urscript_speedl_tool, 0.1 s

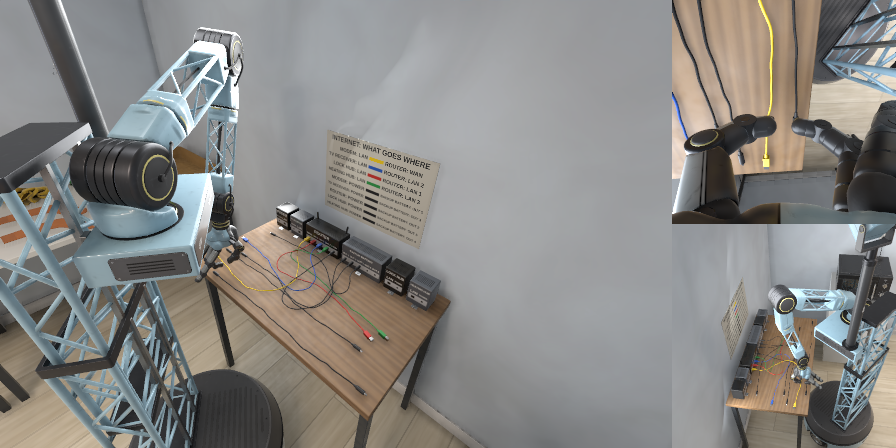R -400 816 917, -5 100 -5, -68 -7 -73, 18, tips 0 -22 158, 30 122 159, 0 20 160, -30 125 157. Base. Camera 881, 3 55 83, 100 -5 0

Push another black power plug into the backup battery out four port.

speedl(in_tool([-0.093, 0.079, 0.007, 0.03, -0.02, -0.29]), a=5)
rq_move(225)
set_thumb([0.000, 0.000, 0.000])
set_index([0.000, 0.000, 0.000])
set_middle([0.000, 0.000, 0.000])
set_ring([0.000, 0.000, 0.000])
set_base([0.000, 0.000, 0.00])
